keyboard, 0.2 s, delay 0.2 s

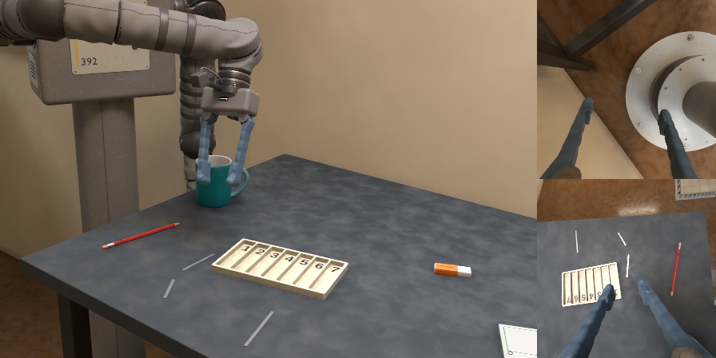R -81 407 1096, -12 89 -43, -90 8 43, 45. L -146 1109 1622, 6 99 -11, -99 4 -17, 124. Camera 1393, 1 35 94, 100 -3 0

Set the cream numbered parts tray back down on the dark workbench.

-
